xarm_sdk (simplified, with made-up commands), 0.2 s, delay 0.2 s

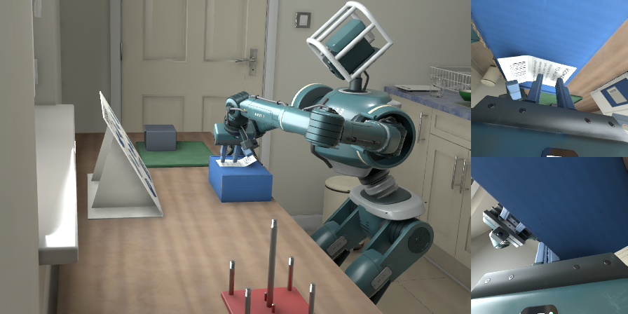R 354 -36 896, 16 99 -2, -48 6 -88, 0. L 428 -17 897, -7 -50 -86, 99 -13 0, 26. Base. Camera 1072 1749 1376, -34 -91 -25, -94 34 4
right.set_servo_cartesian([354.1, -35.8, 896.4, -91.3, 28.8, -10.1])
right.set_gripper_position(0)
left.set_servo_cartesian([428.5, -16.8, 896.7, 179.8, 30.5, 82.2])
left.set_gripper_position(201)
base.move(0.0, 0.0, 0.0)

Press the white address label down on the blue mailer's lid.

right.set_servo_cartesian([352.2, -35.3, 899.4, -90.7, 29.3, -9.8])
right.set_gripper_position(100)
left.set_servo_cartesian([428.5, -16.8, 891.9, 180.0, 30.2, 82.2])
base.move(-0.2, -0.2, 0.0)
